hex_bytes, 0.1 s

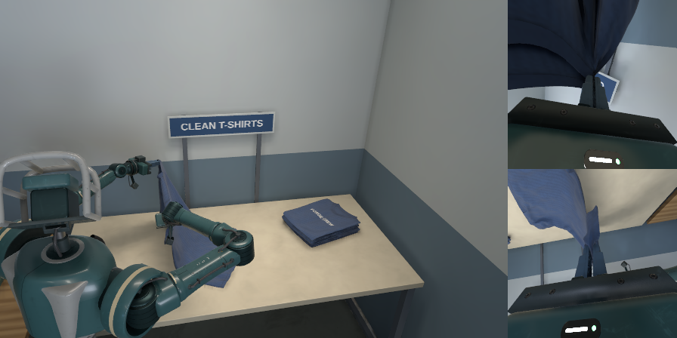R -293 900 1249, -22 71 67, -95 0 -31, 5. L -424 834 1640, 62 18 76, -78 0 63, 2. Base. Camera 2045, 2 46 89, 100 -3 0

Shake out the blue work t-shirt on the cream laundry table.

84184484A8088247FBF758868327D380D834804FFF800800800
